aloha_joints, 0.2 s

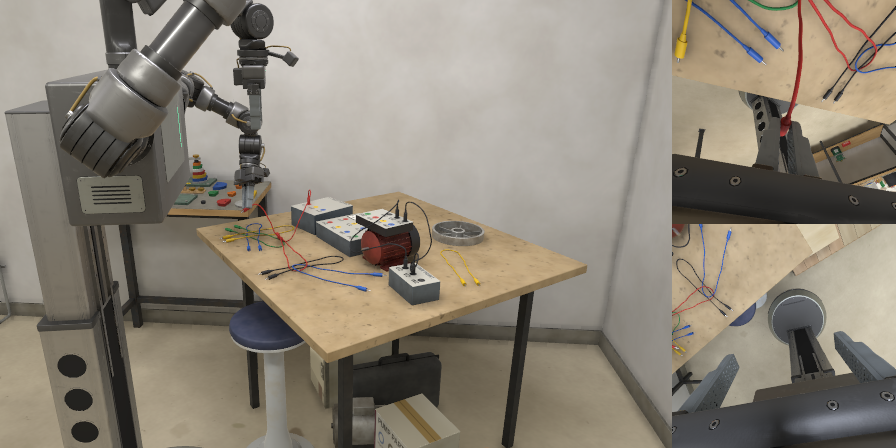R joints 138 -4 -87 109 -69 45 -147, 312 55 524, 0 0 -100, 0 -100 0, 110. L joints 70 96 -99 101 -64 26 -49, 244 546 168, -8 -48 -87, 62 -71 34, 10. Torso joints 848. Base. Camera 367 -1183 709, 10 94 -34, 99 -10 0
[1.216, 1.674, -1.727, 1.759, -1.112, 0.452, -0.861, 0.10, 2.417, -0.074, -1.514, 1.897, -1.201, 0.777, -2.563, 1.00, 0.848, 0.000, 0.000, 0.000]

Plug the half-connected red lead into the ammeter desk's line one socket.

[1.298, 1.810, -1.721, 1.712, -1.123, 0.484, -0.881, 0.00, 2.418, -0.075, -1.515, 1.895, -1.202, 0.778, -2.566, 1.00, 0.847, 0.000, 0.000, 0.000]
